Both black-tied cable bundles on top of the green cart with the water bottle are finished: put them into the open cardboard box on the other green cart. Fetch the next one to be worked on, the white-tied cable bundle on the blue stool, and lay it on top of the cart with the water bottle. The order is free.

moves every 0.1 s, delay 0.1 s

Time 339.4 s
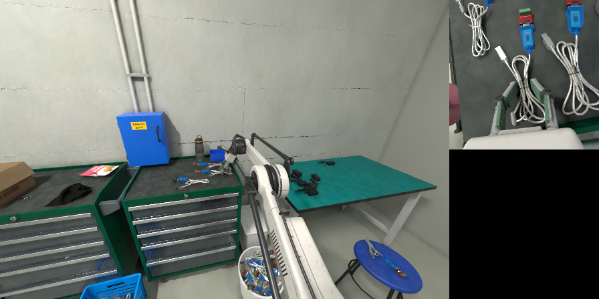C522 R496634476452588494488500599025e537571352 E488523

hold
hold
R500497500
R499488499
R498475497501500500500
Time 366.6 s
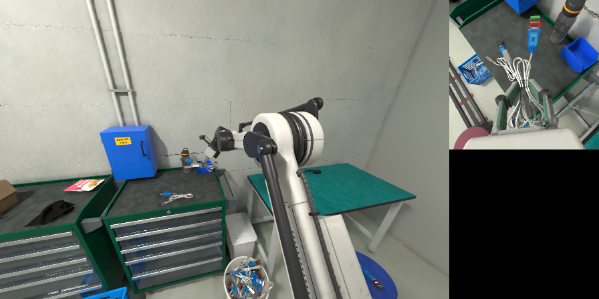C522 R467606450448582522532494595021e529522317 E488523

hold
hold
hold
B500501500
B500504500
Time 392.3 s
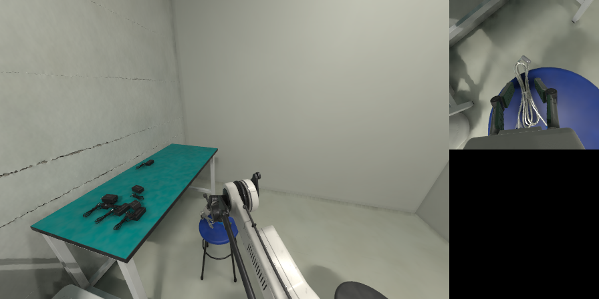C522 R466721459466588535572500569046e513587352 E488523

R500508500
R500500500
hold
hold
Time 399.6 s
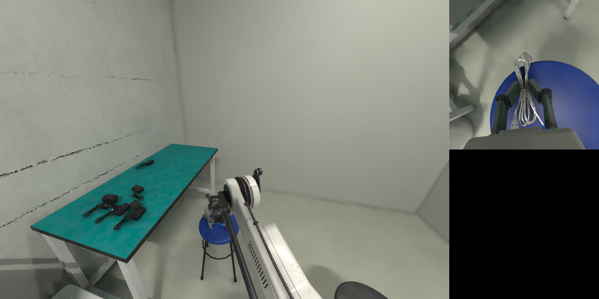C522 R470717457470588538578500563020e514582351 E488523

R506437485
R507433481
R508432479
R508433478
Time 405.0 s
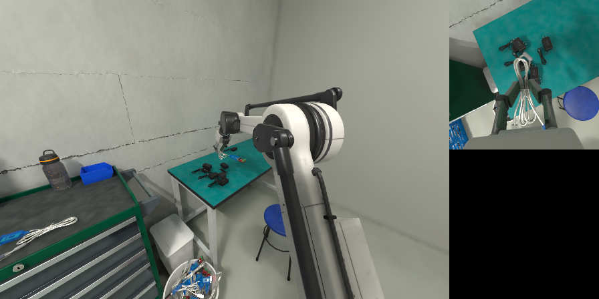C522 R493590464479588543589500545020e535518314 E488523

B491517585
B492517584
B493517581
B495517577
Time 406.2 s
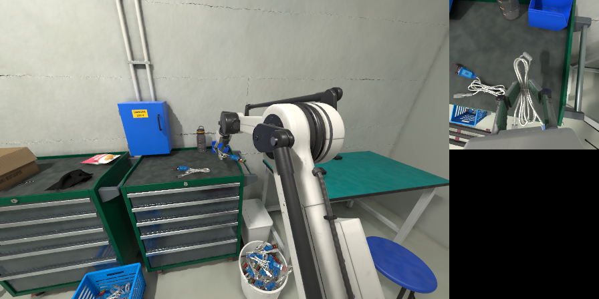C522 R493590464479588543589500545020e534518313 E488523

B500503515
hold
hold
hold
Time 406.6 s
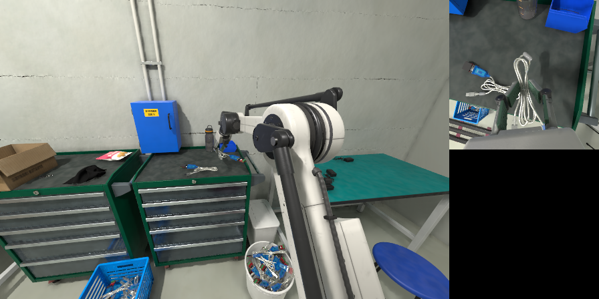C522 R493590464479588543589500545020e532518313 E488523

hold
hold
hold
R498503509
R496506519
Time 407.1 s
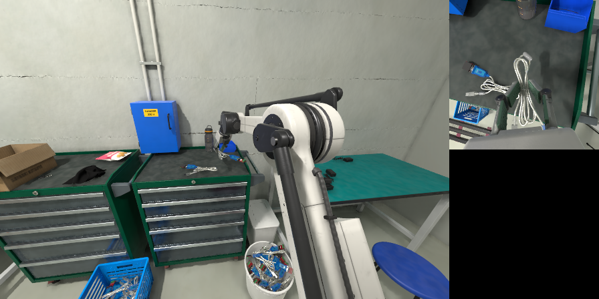C522 R493590464478588543589500545020e532518313 E488523

R493511531
R492514539
R490516545
R490520549501500500500
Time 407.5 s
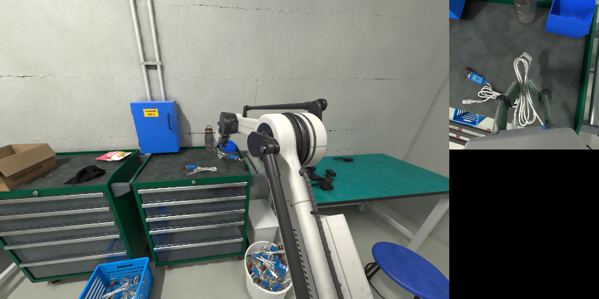C522 R491593472478588542589500545020e531525321 E488523

R490524547
R491528542
R493531533
R495532524
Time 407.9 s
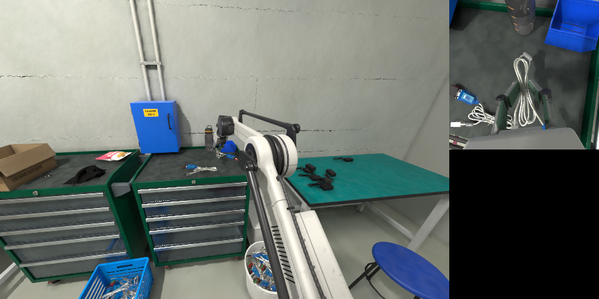C522 R488600487478588543589500545020e528541335 E488523

R497530516
R498527510
R498522506
R499516504
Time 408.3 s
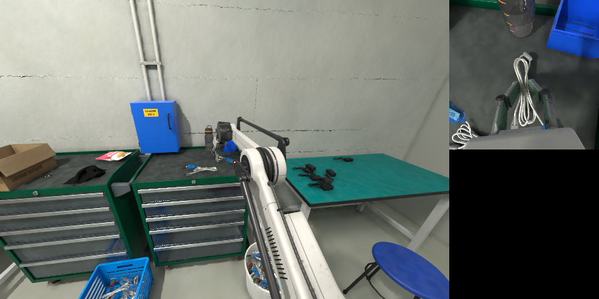C522 R487610494478588543589500545020e526551341 E488523

R499510502
hold
hold
hold
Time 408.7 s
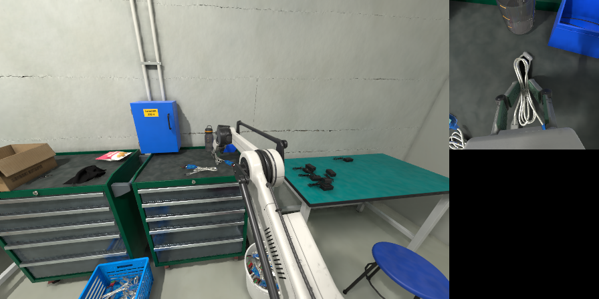C522 R487614495478587544589499545020e526553343 E488523

R500500500
hold
hold
R500500500500500500500
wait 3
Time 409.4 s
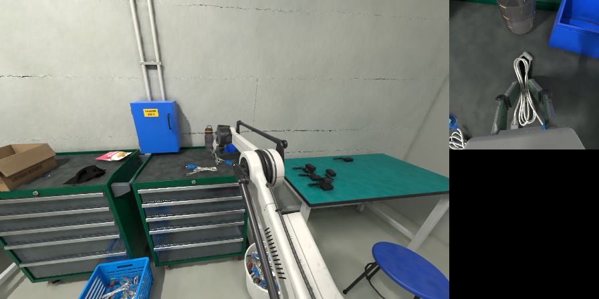C522 R487614495479587544589499545020e526553342 E488523

hold
R500500500500500500525
hold
hold
hold
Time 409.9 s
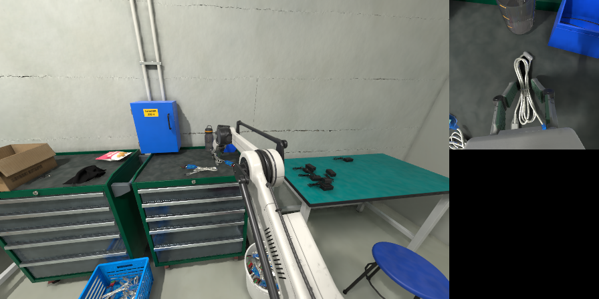C522 R487614495479587544589499545040e526553342 E488523

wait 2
R500498500
R501489498
R502478496
R503463490
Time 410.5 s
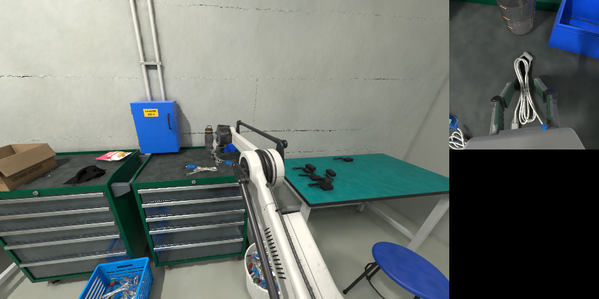C522 R487613495479587544589499545045e526553342 E488523

R504454483500500500540
R506450471500500500540
R509450461500500500540
R510453453500500500540
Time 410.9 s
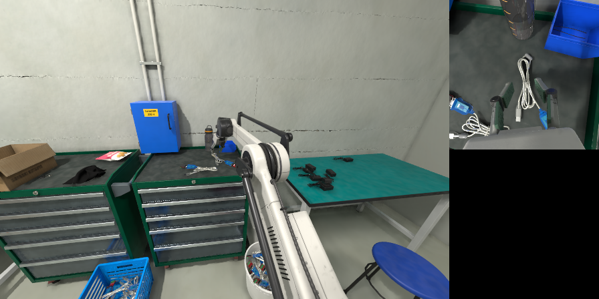C522 R488600490479587543589499545053e527544337 E488523

R511456450500500500540
R511459450499500500540
R510463453499500500533
R509467459
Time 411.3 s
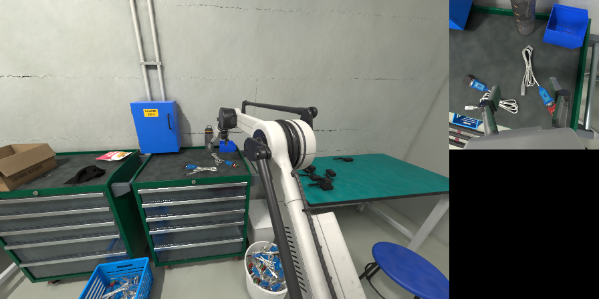C522 R491585474479587544589499545107e531526322 E488523

R507472465
R506478472
R505483478
R503490487
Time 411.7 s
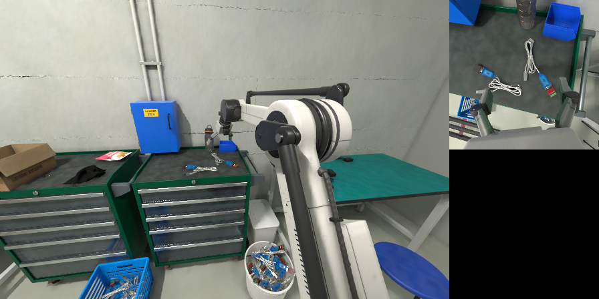C522 R494575462479588543589500545126e533516309 E488523

hold
hold
hold
hold
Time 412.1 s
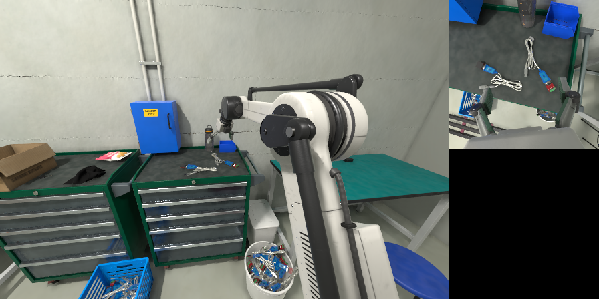C522 R494572459479588543589500545126e534513306 E488523

R500500500
hold
hold
hold
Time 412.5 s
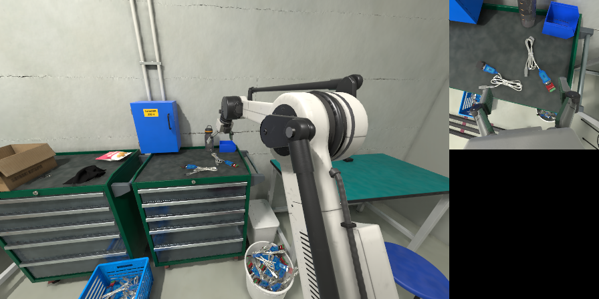C522 R494572459479588543589500545126e534514306 E488523

hold
hold
hold
hold
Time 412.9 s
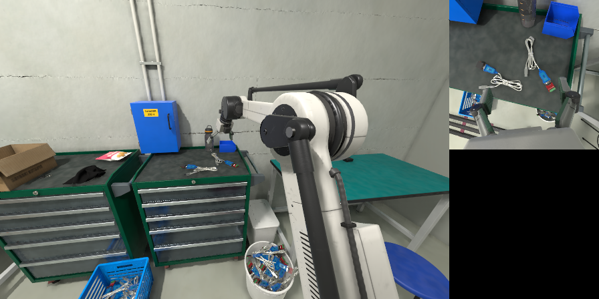C522 R494572459479588543589500545126e534514306 E488523

done
